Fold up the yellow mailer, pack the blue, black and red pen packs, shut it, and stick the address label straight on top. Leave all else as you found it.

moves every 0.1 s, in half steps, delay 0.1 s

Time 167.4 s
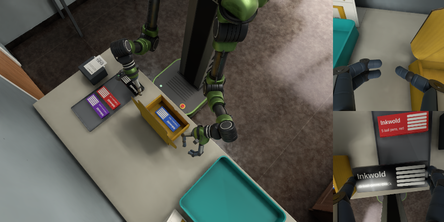C571 R461759380488599492433498574126t500421642i512586639m488587638e480763455 L533759292447569450431499572026t500522630i512479630m488478630e572765381

R626490442
R614494425
R606496411
R598500401
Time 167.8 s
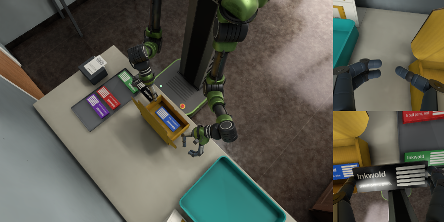C571 R481758370488599493433497574126t500421642i512586639m488587638e486762450 L533759292447569450431499572026t500522630i512479630m488478630e572765381

R595500398i500478509m500486507
R593502396
R593500396
R593500396
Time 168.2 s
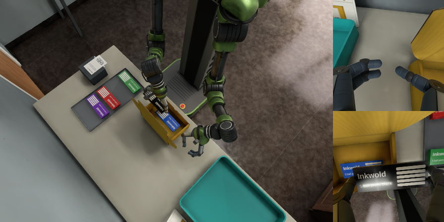C571 R496758354488599493433497574126t500422642i512586639m488588638e492757439 L533759292447569450431499572026t500522630i512479630m488478630e572765381

R587500400
R563500429
R536500461
hold
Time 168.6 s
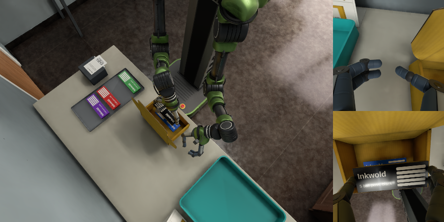C571 R509758339488599493433497574126t500422642i512587639m488588638e498750429 L533760291447569450431499572026t500522630i512479630m488478630e572765381

hold
hold
hold
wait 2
R498498501
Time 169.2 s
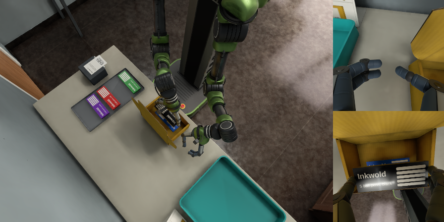C571 R510758338488599492433498574126t500422642i512587639m488588638e499750428 L533759292447569450431499572026t500522630i512479630m488478630e572765381

hold
hold
Rt500523507i500476509m500486506
hold
hold
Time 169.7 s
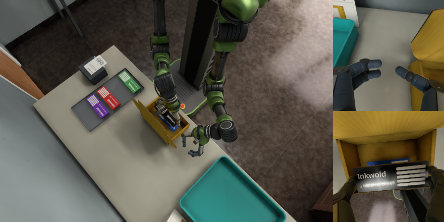C571 R510758338488599492433498574126t500422642i512587639m488588638e498750428 L533759292447569450431499572026t500522630i512479630m488478630e572765381

R500526500
R499556498
R499584498
R500592500
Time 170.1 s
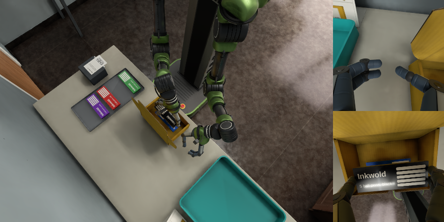C571 R510762338488599492433498574126t500422642i512586639m488588638e498751429 L533759292447569450431499572026t500522630i512479630m488478630e572765381

R501580502
R501560504
R501534504
hold
